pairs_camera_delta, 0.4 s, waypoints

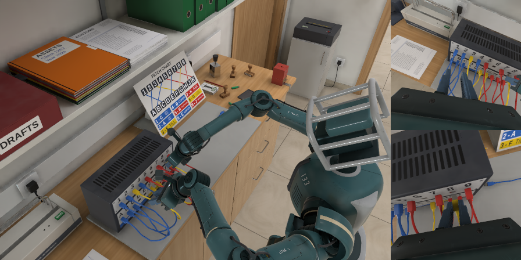R -102 132 1343, -45 44 78, 54 -56 63, 14. L -134 224 1102, -67 36 65, 35 -62 70, 25. Base. Camera 1150, 0 -75 -66

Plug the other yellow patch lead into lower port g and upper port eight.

R: position x=-9 y=-3 z=+3 rotation rx=+0.2 ry=-0.1 rz=+0.5 grip=-13 | L: position x=+0 y=+0 z=+0 rotation rx=-0.2 ry=+0.5 rz=+0.2 | base forward=+0 left=+0 turn_left=+0.0
